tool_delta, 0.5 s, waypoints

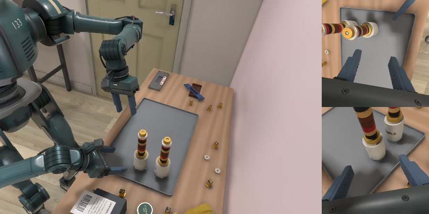R -87 638 432, 68 59 45, 55 0 -83, 83. L -68 502 544, 20 96 -19, -86 27 44, 50. Base. Camera 758, 7 66 75, 99 -10 0

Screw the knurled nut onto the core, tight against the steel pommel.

R500500500 L500499501
